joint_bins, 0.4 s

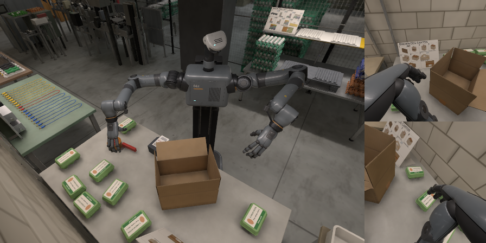R joints -28 75 33 115 85 -74 15, 429 -494 302, -20 17 -96, 98 -3 -21, 96, tips 17 -30 113, 31 122 113, 6 124 114, -20 123 111. L joints 38 107 -28 125 129 -50 23, 478 227 408, -28 -47 -84, -94 32 13, 96, tips 17 13 122, 29 -105 124, 6 -107 125, -18 -107 121. Torso joints 745. Base. Camera 1135 -10 1154, -72 -11 -68, -12 99 -4

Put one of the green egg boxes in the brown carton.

136 135 112 102 116 134 169 255 128 128 128 128 128 128 128 128 128 128 128 128 128 128 128 128 128 128 128 255 128 128 128 128 128 128 128 128 128 128 128 128 128 128 128 128
